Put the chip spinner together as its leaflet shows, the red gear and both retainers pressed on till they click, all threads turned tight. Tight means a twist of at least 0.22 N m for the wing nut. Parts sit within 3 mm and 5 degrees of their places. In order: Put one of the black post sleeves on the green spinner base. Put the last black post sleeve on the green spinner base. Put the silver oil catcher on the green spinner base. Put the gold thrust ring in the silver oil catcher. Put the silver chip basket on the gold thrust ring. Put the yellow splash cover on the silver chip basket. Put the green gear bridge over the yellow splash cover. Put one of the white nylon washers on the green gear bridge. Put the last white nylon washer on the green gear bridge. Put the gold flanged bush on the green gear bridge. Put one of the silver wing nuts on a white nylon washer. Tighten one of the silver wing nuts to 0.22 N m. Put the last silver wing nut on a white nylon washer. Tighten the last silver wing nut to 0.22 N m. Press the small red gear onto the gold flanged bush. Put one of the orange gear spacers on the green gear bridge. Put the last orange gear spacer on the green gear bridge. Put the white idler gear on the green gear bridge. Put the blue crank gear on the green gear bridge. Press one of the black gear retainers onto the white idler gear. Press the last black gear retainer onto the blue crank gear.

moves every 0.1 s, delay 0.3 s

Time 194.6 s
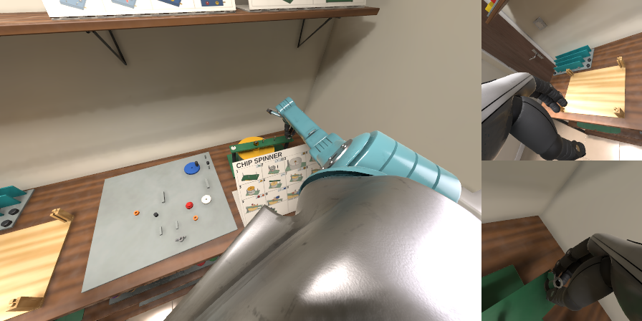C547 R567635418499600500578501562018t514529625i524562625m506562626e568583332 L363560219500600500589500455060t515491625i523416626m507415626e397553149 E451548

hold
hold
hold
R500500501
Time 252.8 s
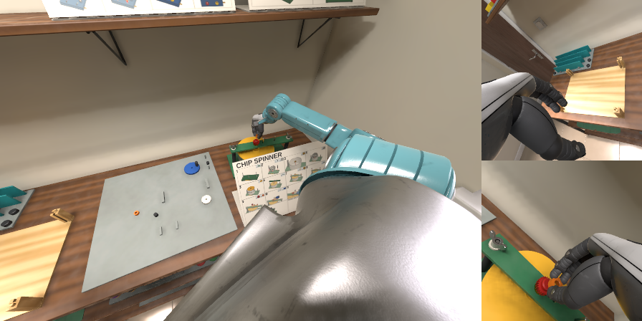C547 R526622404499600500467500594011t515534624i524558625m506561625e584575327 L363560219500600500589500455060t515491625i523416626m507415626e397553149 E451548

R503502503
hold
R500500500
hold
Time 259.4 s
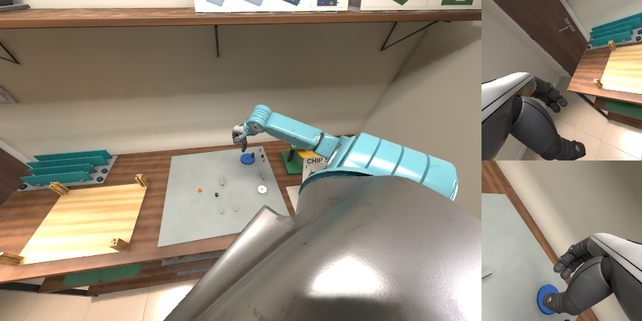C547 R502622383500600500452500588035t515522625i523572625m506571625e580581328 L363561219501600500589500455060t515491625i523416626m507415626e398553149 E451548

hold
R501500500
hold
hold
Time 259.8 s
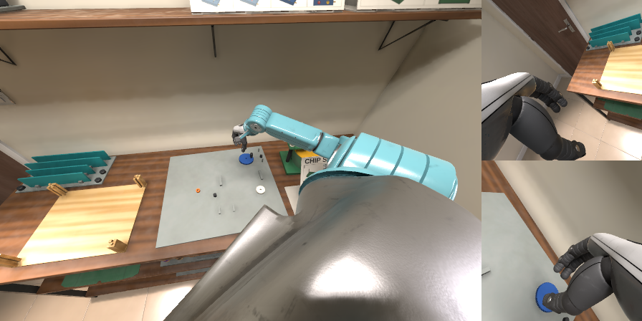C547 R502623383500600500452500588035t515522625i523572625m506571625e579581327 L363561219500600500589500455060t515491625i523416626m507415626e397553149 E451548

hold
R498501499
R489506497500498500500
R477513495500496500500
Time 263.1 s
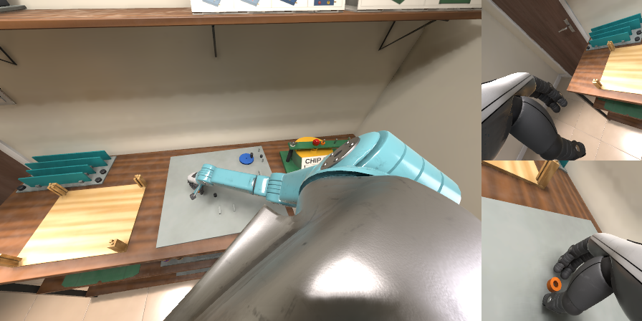C547 R450670356499600500427500568035t515522625i523572625m506571625e534604315 L363561219500600500589500455060t515491625i523416626m507415626e397553149 E451548

Rt500507499i500496500m500496500
hold
Rt500505500i500496500m500496500
Rt500504500i500496500m500496500
Ri500496500m500496500
Rt500505500i500496500m500496500
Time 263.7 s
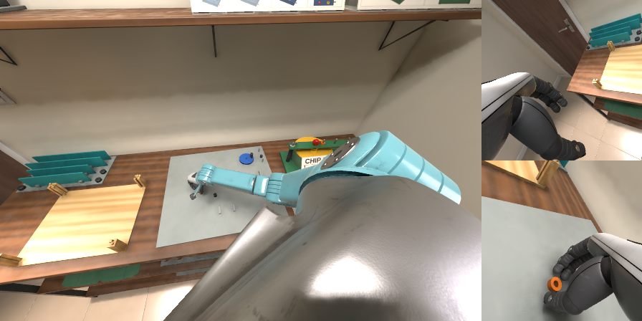C547 R450670356500600500427500568027t515526624i523568625m506567625e534604315 L363561219500600500589500455060t515491625i523416626m507415626e397553149 E451548

Rt500505500i500496500m500496500
Rt500506500i500496500m500496500
Rt500506499i500496500m500496500
Rt500507499i500495500m500496500
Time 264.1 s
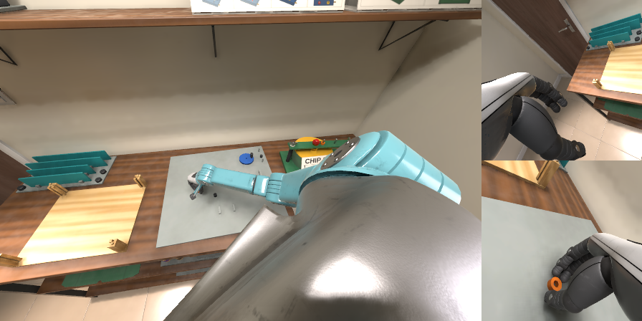C547 R450670356500600500427500568021t515527625i523563625m506563625e534604315 L363561219500600500589500455060t515491625i523416626m507415626e397553149 E451548

Rt500505499i500495500m500495500
Rt500504499i500499500m500499500
Rt501510497i499498498m500498498
Rt501515496i499496498m499496497
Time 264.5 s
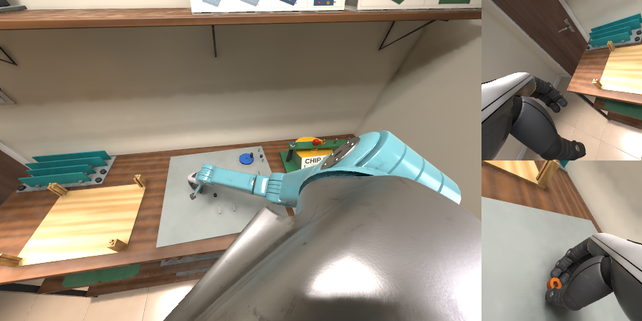C547 R450670356500600500427500568015t515530625i524559626m506559625e534604315 L363561219500600500589500455060t515491625i523416626m507415626e397553149 E451548

Rt502517495i499494498m499494497
Rt501515496
Ri499492498
hold
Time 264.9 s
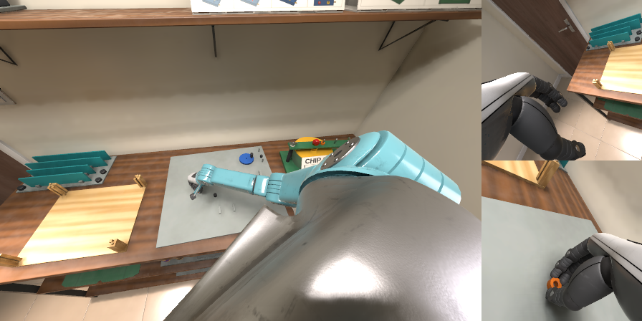C547 R450670356500600500427500568013t515531624i524559625m506559625e534604315 L363561219500600500589500455060t515491625i523416626m507415626e397553149 E451548

hold
R504490501500501500500
R511478503500504500500
R524473509500507500500
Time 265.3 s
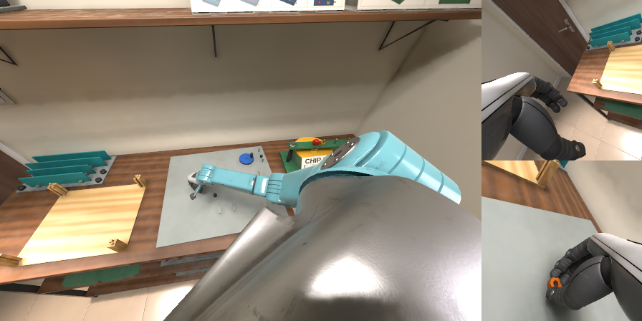C547 R450670356499600500427500568012t515532624i524559626m506558625e534604315 L363561219500600500589500455060t515491625i523416626m507415626e397553149 E451548

R538475513500510500500
R547478517500511500500e540493507
R550481518500511499500
R551483519500512499500
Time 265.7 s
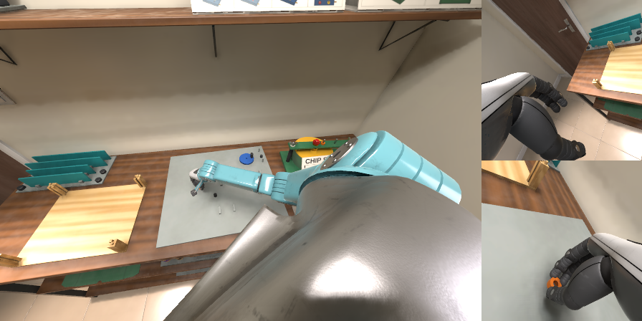C547 R457662359499600500432500573012t515532624i524559626m506558625e544604316 L363561219500600500589500455060t515491625i523416626m507415626e397553149 E451548

R552483518500512500500
R552483518500512500500
R552483518500512499500
R552483518500512499500
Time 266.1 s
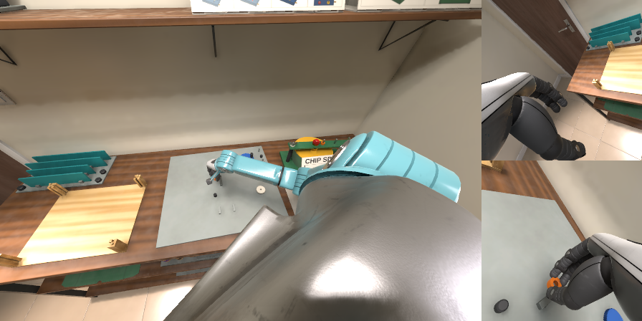C547 R478654366500600500445499584012t515532624i524559626m506558625e561600317 L363561219500600500589500455060t515491625i523416626m507415626e397553149 E451548

R552482518500512500500
R552482518500512500500
R552483518500512499500
R552483517500512499500i498492497e530475497
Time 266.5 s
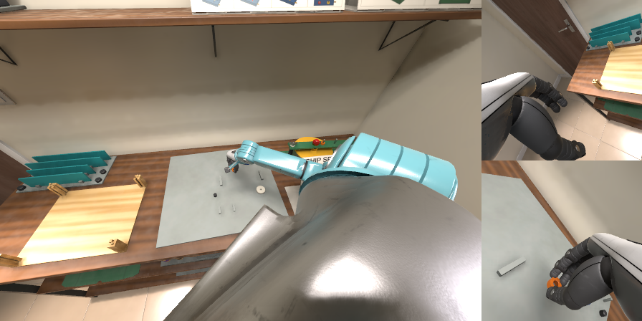C547 R500646373500600501460499592012t515532624i524559626m506558625e577592317 L363561219500600500589500455060t515491625i523416626m507415626e397553149 E451548

R552483517500512500500e528476495
R552482516500512500500e525480491
R553482515500512499500
R553482515500512499500
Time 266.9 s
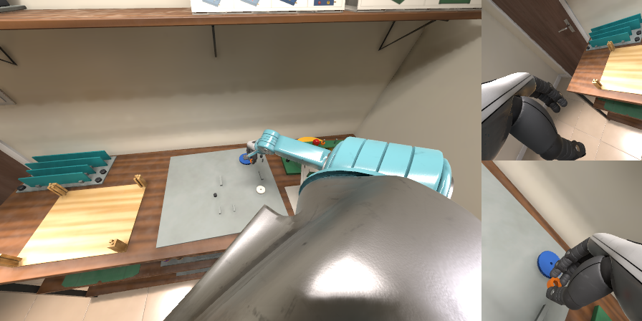C547 R522639381500600501477499597011t515532624i524559626m506558625e590582315 L363561219500600500589500455060t515491625i523416626m507415626e397553149 E451548

R553483515499512499500
R553483515499512499500
R553483515500512499500
R554483514501512500500
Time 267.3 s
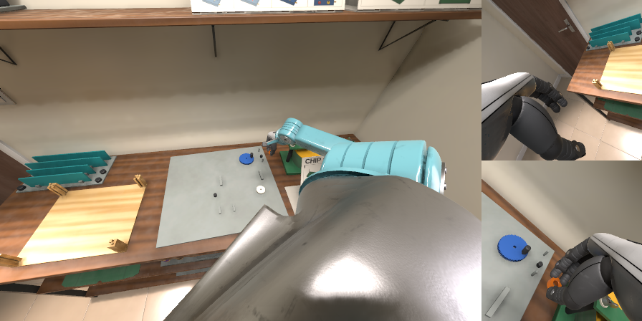C547 R543631387499600500494500600012t515532624i524559626m506558625e597577310 L363560219500600500589500455060t515491625i523416626m507415626e397553149 E451548

R554483513500512500500
R553482513500512499500e507491496
R553482513500512499500e506490499
R553482513500512499500
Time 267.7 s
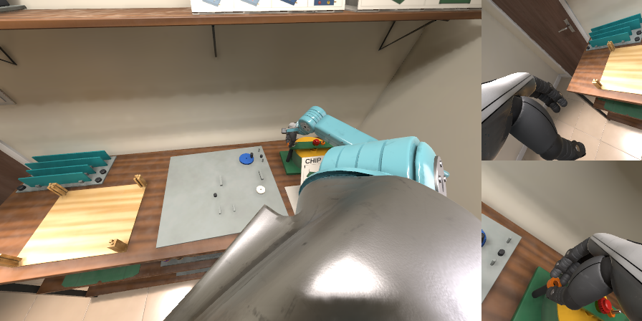C547 R566624393499600500511500599012t515532624i524559626m506558625e601575305 L363561219500600500589500455060t515491625i523416626m507415626e397553149 E451548

R553482512500512499500
R553482513500512499500
R554485513500512499500t500513496i498491496
R554493513500512500500
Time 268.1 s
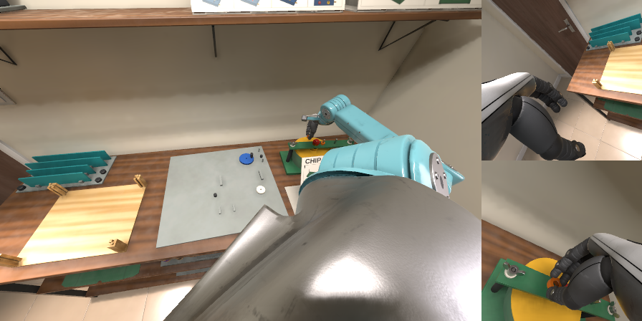C547 R588616399500600500528500596012t515532624i524559626m506558625e603571305 L363561219500600500589500455060t515491625i523416626m507415626e397553149 E451548

R552503513501512500500e497492513
R544517511501511499500e495495514
R533528509500510498500e492499514
R521530506500506499500e492502512
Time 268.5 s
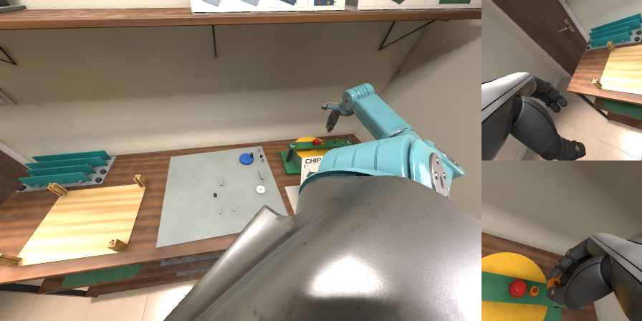C547 R611612404499600500544501590012t515532624i523559625m506558625e602568310 L363561219500600500589500455060t515491625i523416626m507415626e397553149 E451548

R513525504501503499500
R506515502
hold
hold
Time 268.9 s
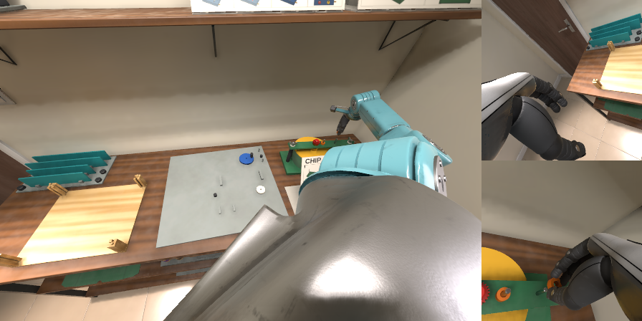C547 R623622407499600499554501584012t514532624i523559625m506558625e599568315 L363560219500600500589500455060t515491625i523416626m507415626e397553149 E451548

hold
hold
R500504500
R501507500
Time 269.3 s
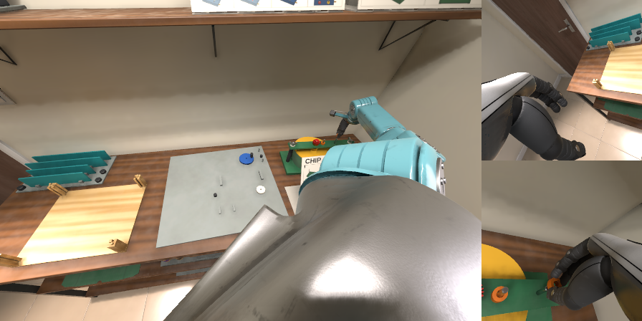C547 R624624407500600500554500584012t514532624i523559625m506558625e599568315 L363560219500600500589500455060t515491625i523416626m507415626e397553149 E451548

R501509500
R500508500
R500507500
R500507500
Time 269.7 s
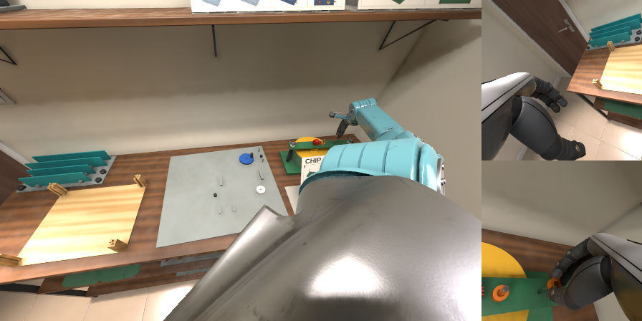C547 R624627407500600500554500584012t514532624i523559625m506558625e598569316 L363560219500600500589500455060t515491625i523416626m507415626e397553149 E451548

R500506500
R500505500
hold
hold
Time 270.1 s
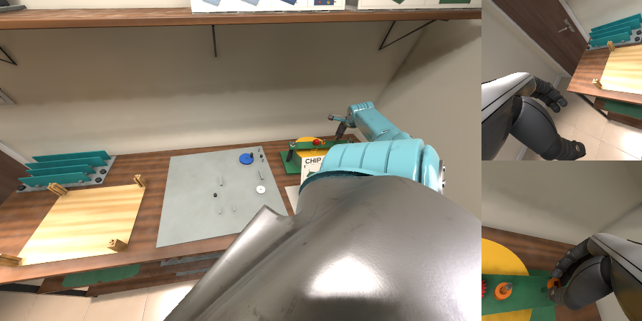C547 R624630407500600500554500584012t514532624i523559625m506558625e597570316 L363560219500600500589500455060t515491625i523416626m507415626e397553149 E451548

hold
R500505500
R500511500
R500513500
R500511500
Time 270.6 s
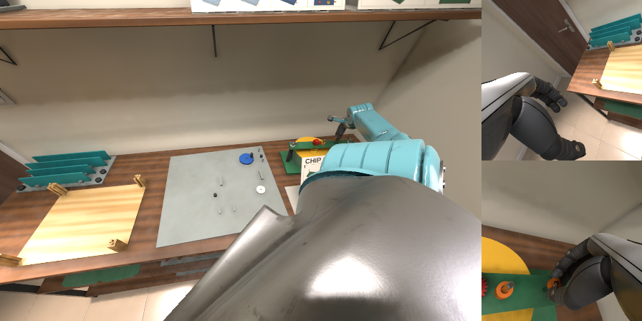C547 R624630407500600500554500584012t514532624i523559625m506558625e597571316 L363560219500600500589500455060t515491625i523416626m507415626e397553149 E451548

R500508500
R500506500t501510497i499494498m500497499
Rt500504499i500498499m500499499
Rt500499500i500501500m500501500
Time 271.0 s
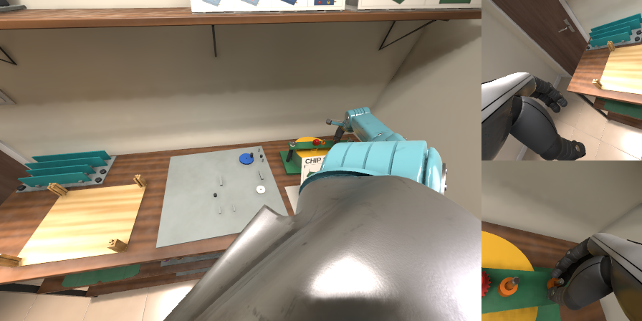C547 R624635407500600500554500584012t514532624i523559625m506558625e595572317 L363560219500600500589500455060t515491625i523416626m507415626e397553149 E451548

R500501500499500500500t500499500i500501500m500501500
Rt500498500i500502500m500502500
Rt500497500i500502500m500502500
Rt500497500i500503500m500503500
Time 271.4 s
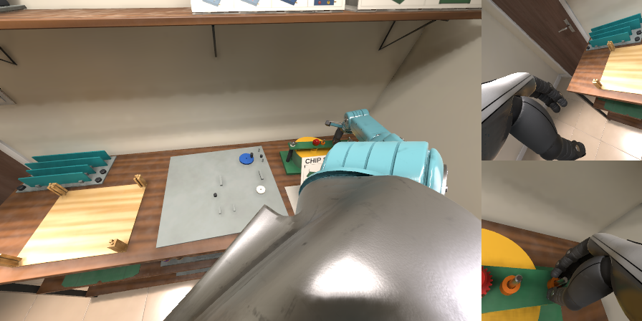C547 R624636407500600500554500584014t514531624i524560625m506559625e595572318 L363560219500600500589500455060t515491625i523416626m507415626e397553149 E451548

Rt500497500i500502500m500502500
Rt500497500i500501500m500501500
hold
hold
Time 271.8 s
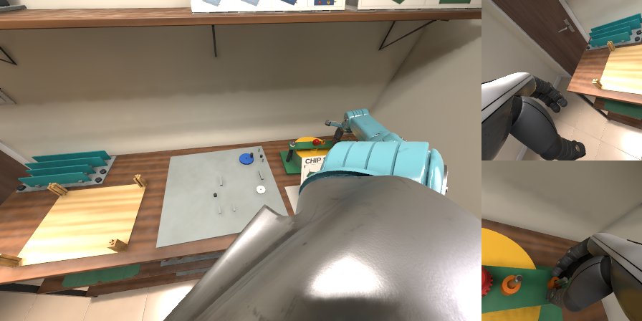C547 R624636407500600499554500584019t514529624i524563625m506562625e595572318 L363560219500600500589500455060t515491625i523416626m507415626e397553149 E451548

Rt501498500
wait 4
Rt501503500m501501500
Rt501508499i500497499m500498499
Rt501513497i499495499m500496498
hold
Rt500497501i500504501m500504501
Rt500495502i501505501m501505502
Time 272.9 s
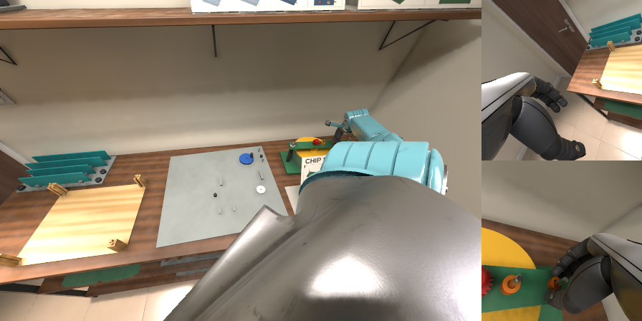C547 R624637407500600499554500584017t515530624i524562625m506562624e595572318 L363560219500600500589500455060t515491625i523416626m507415626e397553149 E451548

Rt500495502i501505501m501506502
Rt500496501i501504501m500502501
R500497500i500501500
R500486500500499500500i500499500m500499500
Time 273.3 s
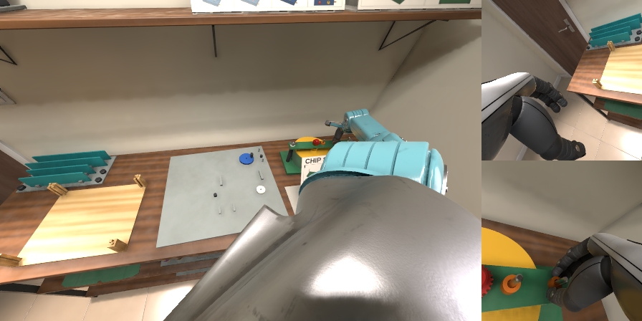C547 R624636407500600500554500584020t515530624i524564625m506565625e595572318 L363560219500600500589500455060t515491625i523416626m507415626e397553149 E451548

R497472499500497500500t500496500i500502500m500503500
R490462497500495500500t500492500i500508500m500509500
R479463494500494500500t500487500i500514500m500514500
R465473490500493501500t500487500i500514500m500514500
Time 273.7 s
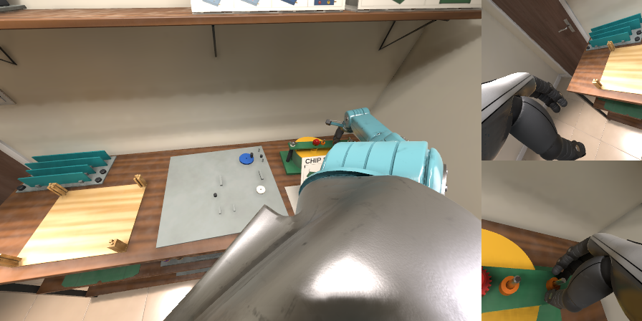C547 R624633407500600500553500584024t515527625i524566626m506566626e597570316 L363560219500600500589500455060t515491625i523416626m507415626e397553149 E451548

R455486486500492501500e509504481
R449498485500491500500e506505483
R447505485500492500500
R447508485499492501500
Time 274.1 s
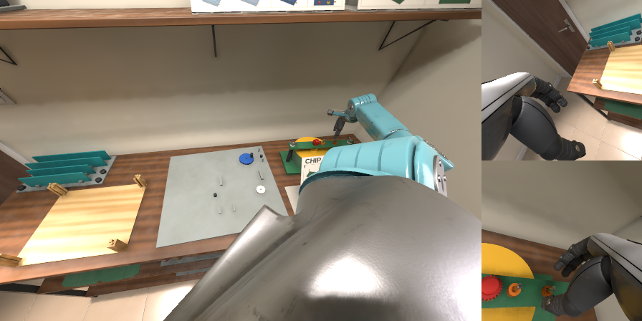C547 R614619404500600500546500589051t515514625i524580626m506580626e602570308 L363560219500600500589500455060t515491625i523416626m507415626e397553149 E451548

R448508485499492501500
R448508485500491501500
R448508484500492501500e498506498
R448508482499492501500e498504501
